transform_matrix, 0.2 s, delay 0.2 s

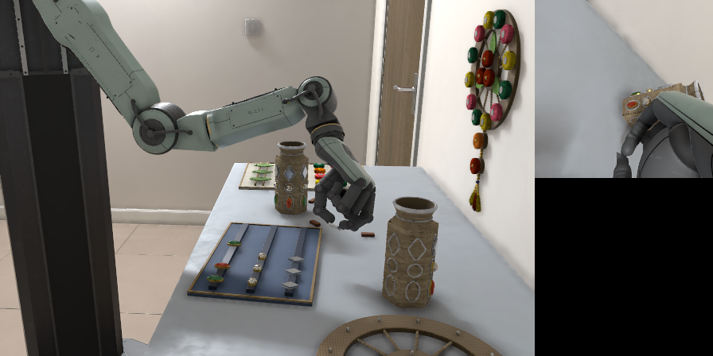R 584 381 73, 6 -44 -90, 94 33 -10, 3, tips 22 39 129, 24 70 131, 8 54 76, -13 52 68. Camera 1261 -188 431, -82 50 -29, 52 85 1
matrix: -0.341 0.938 0.063 0.584 0.836 0.333 -0.435 0.381 -0.429 -0.096 -0.898 0.073; gripper: 0.003; thumb: 0.022 0.039 0.129; index: 0.024 0.070 0.131; middle: 0.008 0.054 0.076; ring: -0.013 0.052 0.068

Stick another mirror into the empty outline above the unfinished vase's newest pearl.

matrix: -0.457 0.867 0.200 0.610 0.643 0.477 -0.599 0.399 -0.615 -0.145 -0.775 0.085; gripper: 0.000; thumb: 0.023 0.046 0.126; index: 0.025 0.064 0.128; ring: -0.013 0.051 0.068
